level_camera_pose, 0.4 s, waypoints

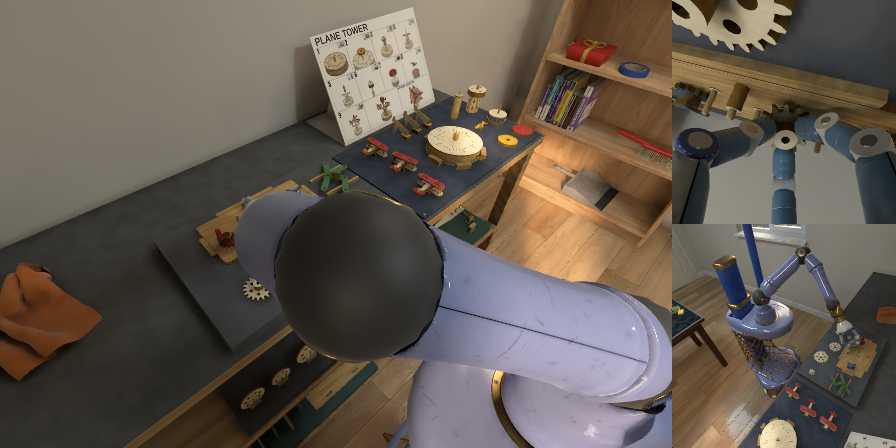R -153 538 547, -26 66 71, -96 -8 -27, 18, tips 0 -16 147, 16 9 147, -15 8 147. Base. Camera 606, 0 71 71, 100 0 0
R462635387474566571404492473018t500500500i500500500m500500500 B500500500

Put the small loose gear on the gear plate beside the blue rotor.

R462634387474566571404492473000t500507497i492495497m509495496
